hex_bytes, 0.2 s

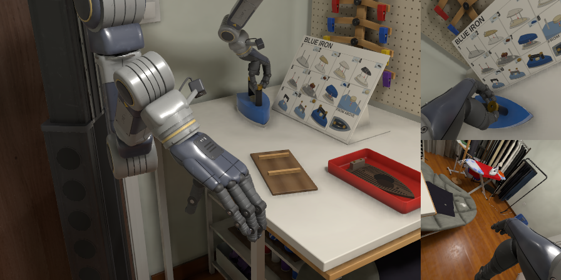R 4 402 617, 0 100 0, 88 0 -48, 96, tips 15 -12 123, 21 106 124, 4 106 125, -13 107 122, -28 104 102. L 145 492 1554, -1 100 0, -76 -1 -64, 18, tips 15 -30 124, 24 -62 125, 7 -63 125, -9 -40 59, -21 -40 53. Base. Camera 1441, -2 41 91, 100 4 0

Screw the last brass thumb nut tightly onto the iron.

8058017FF8008008000008008008008008008008008008008008008008008008007FC803803806800D32F808008008008008008008008008008008008007FA7F17EF800800800
